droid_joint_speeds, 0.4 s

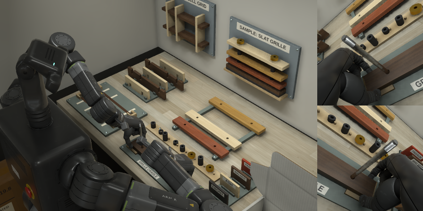R joints 64 46 -84 133 29 -87 86, 380 -120 874, 0 5 -100, 100 2 0, 22, tips 15 22 124, 15 72 125, 7 45 63, -10 43 56, -22 41 51. L joints 99 41 -123 134 33 -72 111, 378 128 874, 0 -5 -100, -100 -1 0, 21, tips 16 -22 124, 15 -72 125, 6 -45 63, -10 -43 56, -22 -42 51. Torso joints 298. Base. Camera -303 -999 2040, 46 65 -61, 79 -61 -6

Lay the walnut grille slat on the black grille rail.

[0.00, 0.00, 0.01, 0.00, 0.01, -0.01, 0.00, 0.72, 0.001, -0.030, 0.005, -0.003, 0.031, 0.005, 0.000, 0.000, 0.000, 0.000, -0.004, 0.000, 0.000, 0.000, 0.000, 0.01, 0.00, 0.00, 0.00, 0.01, 0.00, 0.00, 0.73, -0.002, 0.027, 0.004, -0.002, -0.027, 0.004, 0.000, 0.000, 0.000, 0.000, 0.000, 0.000, 0.000, 0.000, 0.000, 0.000, 0.000, 0.000, 0.000]
